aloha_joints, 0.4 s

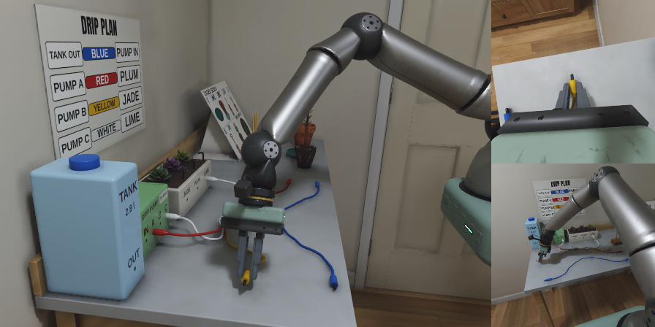R joints 8 59 43 92 -24 30 -51, 578 296 38, 3 43 -90, 100 -8 0, 12. Torso joints 552. Base. Camera 498 887 435, 14 -94 -30, -99 -15 2
[0.136, 1.030, 0.747, 1.605, -0.420, 0.526, -0.883, 0.11, 0.552, 0.000, 0.000, 0.000]

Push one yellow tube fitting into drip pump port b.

[0.102, 0.906, 0.586, 1.620, -0.323, 0.418, -0.576, 0.00, 0.552, 0.000, 0.000, 0.000]
